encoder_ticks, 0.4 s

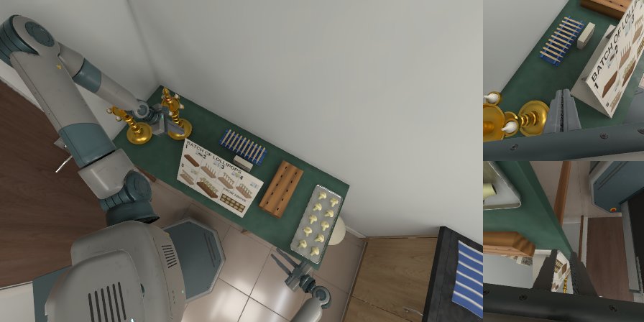R joints 29 30 -35 80 94 -89 91, 515 -120 84, -32 76 -57, -92 -38 0, 26. L joints 24 125 -87 134 136 5 -54, 263 565 249, 49 -9 -86, -19 -98 0, 2. Torso joints 860. Base. Camera 284 30 1227, 19 29 -94, 93 -35 9
2377,2385,1648,2959,3121,1034,3086,26,2316,3469,1060,3573,3593,2111,1433,2,860,0,0,2048

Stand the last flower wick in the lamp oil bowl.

2378,2384,1648,2957,3121,1034,3085,26,2573,3549,1080,3481,3582,1697,1290,0,860,0,0,2048
